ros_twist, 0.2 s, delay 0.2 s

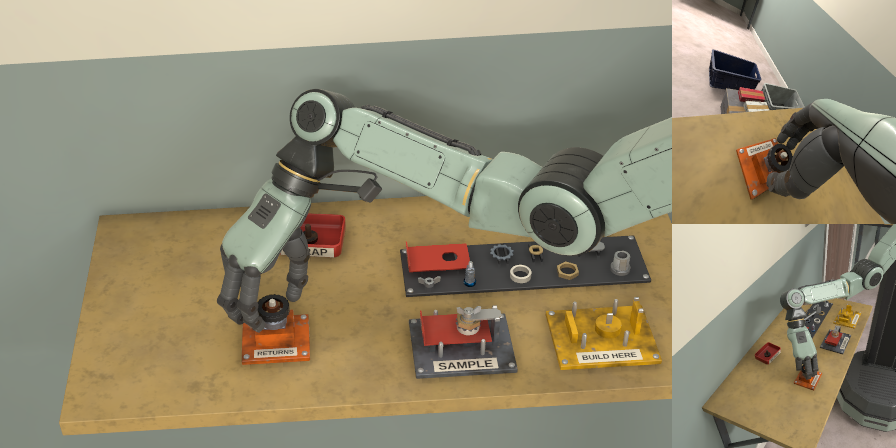R 636 -362 64, 0 0 -100, 85 52 1, 51, tips 19 21 148, 31 91 150, 8 91 150, -13 49 80. Camera 703 738 1094, -11 -77 -63, -98 18 -4

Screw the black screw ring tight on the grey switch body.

twist: {linear: {x: 0.004, y: 0.002, z: 0.001}, angular: {x: -0.03, y: 0.01, z: 0.03}}
gripper: {position: 0.051}
thumb: {thumb_x: 0.000, thumb_y: 0.000, thumb_z: 0.000}
index: {index_x: 0.000, index_y: 0.000, index_z: 0.000}
middle: {middle_x: 0.000, middle_y: 0.000, middle_z: 0.000}
ring: {ring_x: 0.000, ring_y: 0.000, ring_z: 0.000}
